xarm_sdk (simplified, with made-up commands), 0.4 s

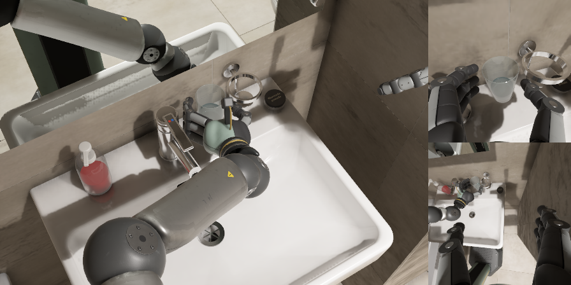R 474 -374 357, 57 16 -81, 11 -99 -11, 126, tips 0 -75 145, 23 74 147, 0 74 147, -23 74 147. L 734 -149 79, 89 -21 -40, -28 -95 -14, 76, tips 0 48 145, 23 -46 147, 0 -46 147, -23 -46 147. Camera 155 187 1048, 45 -26 -85, -50 -87 0
right.set_servo_cartesian([473.8, -373.7, 356.6, -172.0, -35.3, 1.8])
right.set_gripper_position(850)
right.move_thumb(0.0, -75.3, 145.1)
right.move_index(23.0, 73.6, 146.7)
right.move_middle(0.0, 73.6, 146.7)
right.move_ring(-23.0, 73.6, 146.7)
left.set_servo_cartesian([734.3, -149.1, 78.5, -160.2, -65.0, -34.7])
left.set_gripper_position(512)
left.move_thumb(0.0, 48.1, 145.4)
left.move_index(23.0, -45.6, 146.8)
left.move_middle(0.0, -45.6, 146.8)
left.move_ring(-23.0, -46.1, 146.7)

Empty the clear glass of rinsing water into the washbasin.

right.set_servo_cartesian([473.4, -373.8, 356.6, -172.1, -35.4, 1.9])
left.set_servo_cartesian([740.9, -150.4, 75.3, -160.3, -65.2, -34.7])
left.set_gripper_position(518)
left.move_thumb(0.0, 48.0, 145.4)
left.move_index(23.0, -46.0, 146.8)
left.move_middle(0.0, -46.0, 146.8)
left.move_ring(-23.0, -46.0, 146.8)
